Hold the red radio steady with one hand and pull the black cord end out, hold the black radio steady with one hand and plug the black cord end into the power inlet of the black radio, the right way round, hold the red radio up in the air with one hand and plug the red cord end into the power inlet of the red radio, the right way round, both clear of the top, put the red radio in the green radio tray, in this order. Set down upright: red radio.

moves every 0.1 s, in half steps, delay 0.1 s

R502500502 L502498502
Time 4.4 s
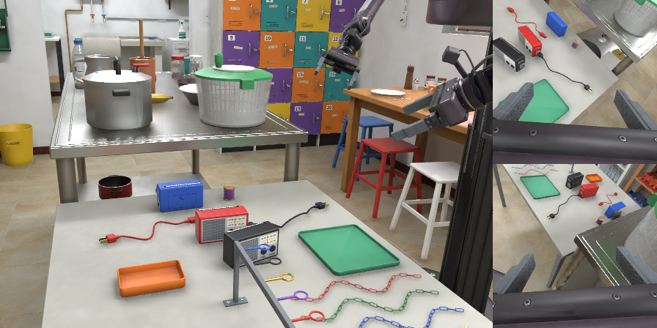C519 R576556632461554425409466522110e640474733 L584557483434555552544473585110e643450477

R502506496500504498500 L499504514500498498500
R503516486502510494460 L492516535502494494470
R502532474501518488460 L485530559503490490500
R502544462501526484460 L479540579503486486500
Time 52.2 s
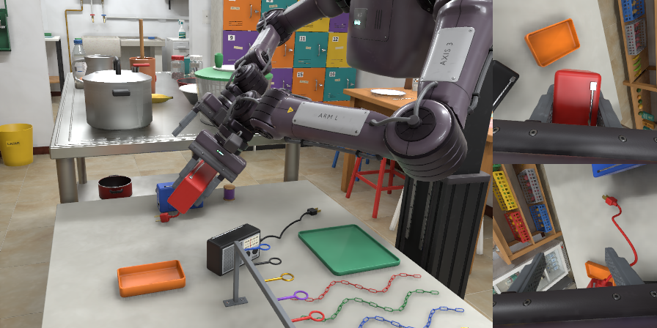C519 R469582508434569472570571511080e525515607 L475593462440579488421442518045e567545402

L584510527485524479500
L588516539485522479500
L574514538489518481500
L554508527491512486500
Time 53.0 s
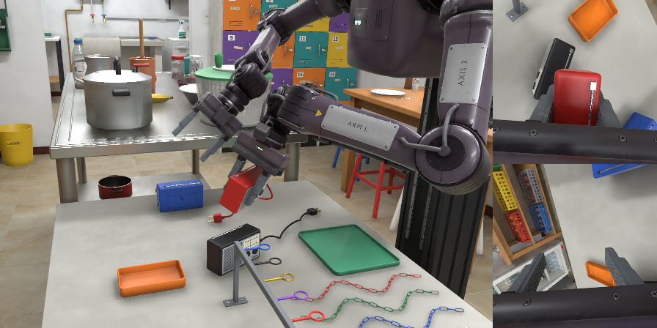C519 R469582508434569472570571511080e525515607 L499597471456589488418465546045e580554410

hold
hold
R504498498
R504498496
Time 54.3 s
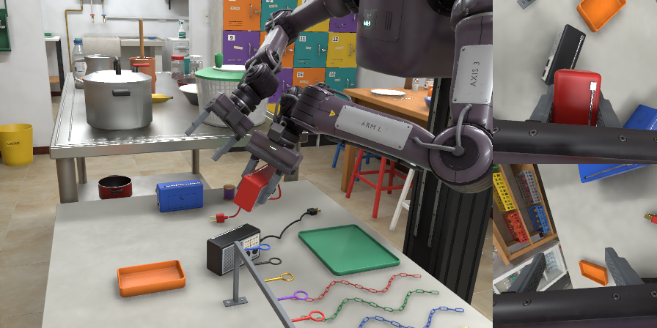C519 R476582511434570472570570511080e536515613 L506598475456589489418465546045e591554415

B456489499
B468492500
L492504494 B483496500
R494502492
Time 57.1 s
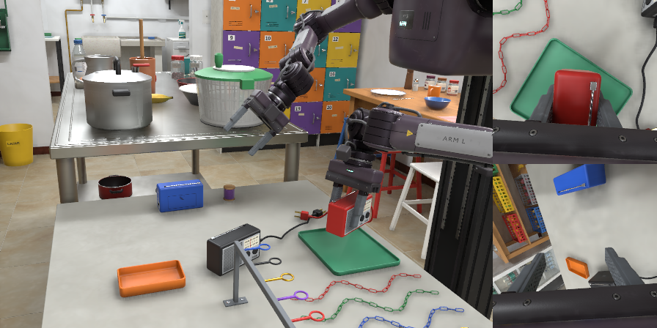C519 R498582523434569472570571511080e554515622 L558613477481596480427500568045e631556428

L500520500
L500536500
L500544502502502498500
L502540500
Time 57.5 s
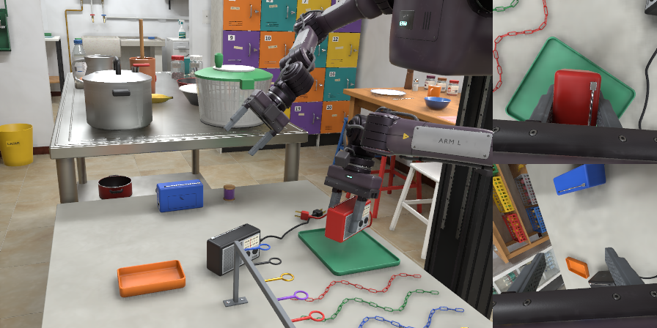C519 R499581523434569472570571511080e554515622 L557618477481596480427500568045e626555425

L502532500
L502524500
L502516500
L504510500
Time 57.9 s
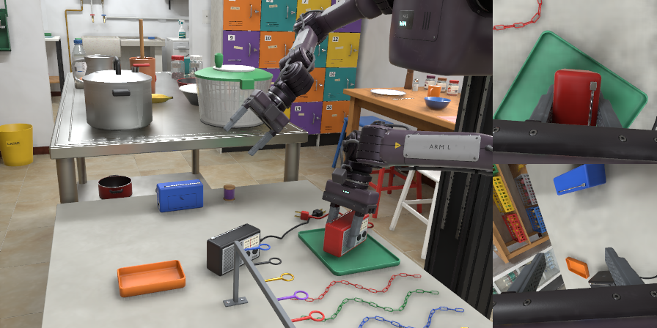C519 R498582523434569472570571511080e554515622 L557626477482596481428500569045e621553422

L502506500
hold
hold
hold
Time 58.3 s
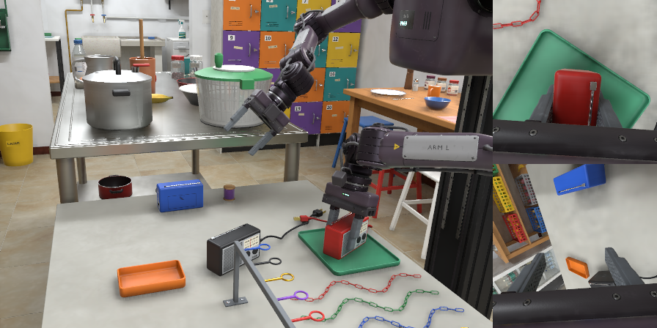C519 R499581523434569472570571511080e554515622 L557627477482596481428500569045e620553421

L502498500
hold
hold
hold
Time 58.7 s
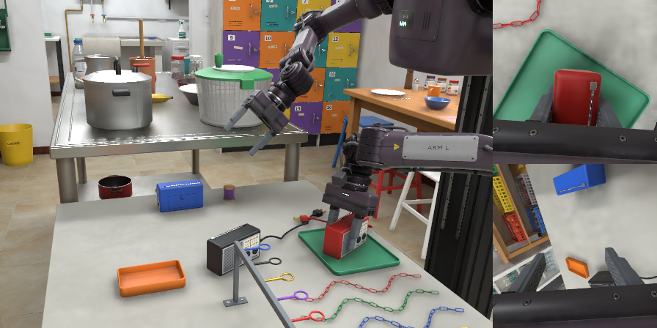C519 R498582523434569472570571511080e554515622 L557627477482596481428500569045e620553421

hold
L502500500500500500535
hold
hold
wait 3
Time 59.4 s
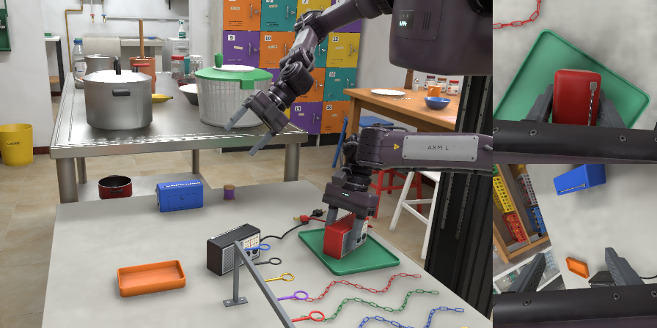C519 R498582523434569472570571511080e554515622 L557627477482596481428500569058e620553421

hold
hold
L502494500
L504482502
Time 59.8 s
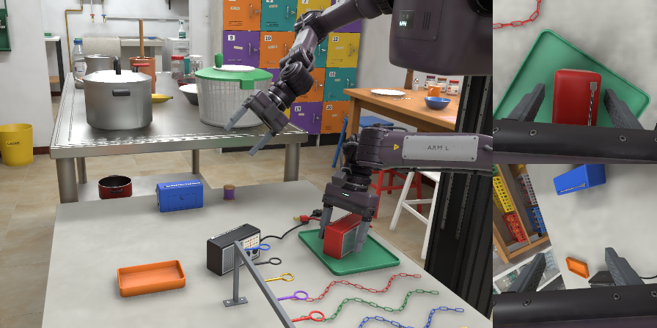C519 R498582523434569472570571511080e554515622 L557627477482596481428500569080e620553421

L508464508
L513440511
L513420511
L515410511
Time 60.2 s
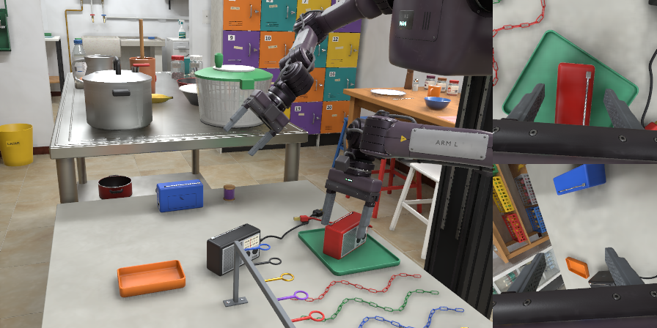C519 R498582523434569472570571511080e554515622 L559616479482596481428500569080e626555426

L513406509
L511400509
L510404507
L510424505
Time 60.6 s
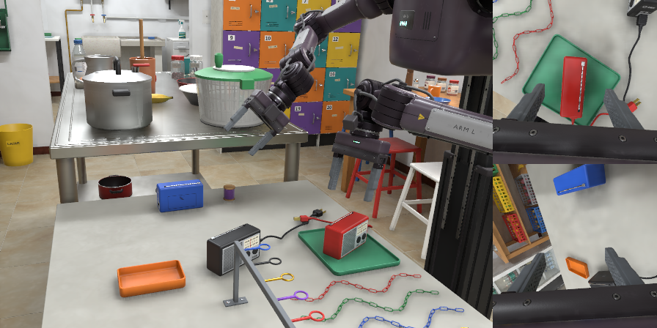C519 R499582523434569472570571511080e554515622 L561598481482596481428500569080e639558441

L506450502
L504476500
L502492500
hold
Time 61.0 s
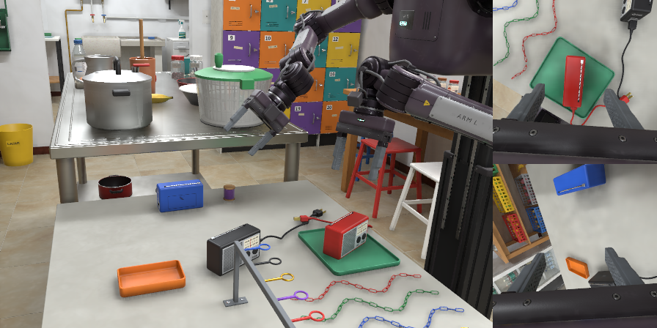C519 R498582523434569472570571511080e554515622 L562586482482596481428500569080e642559449

hold
hold
hold
hold
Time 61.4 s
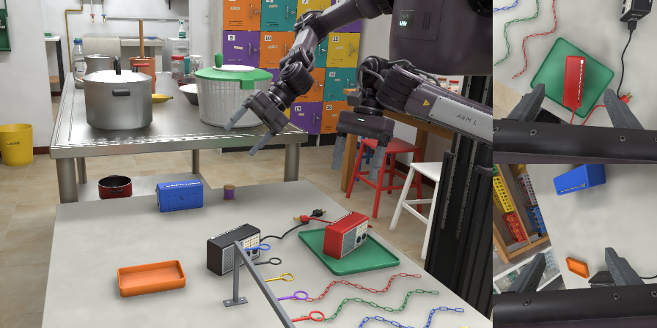C519 R498582523434569472570571511080e554515622 L562586482482596481428500569080e642559449

hold
hold
hold
hold
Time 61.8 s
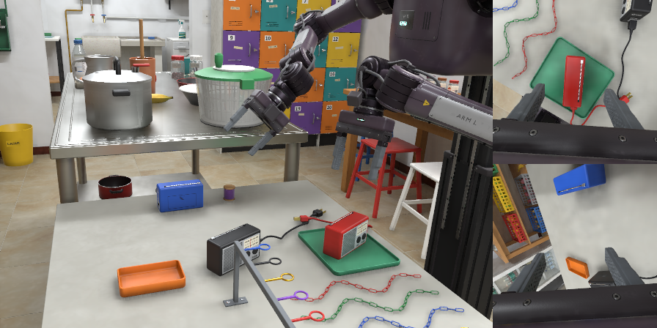C519 R498582523434569472570571511080e554515622 L562586482482596481428500569080e642559449

done
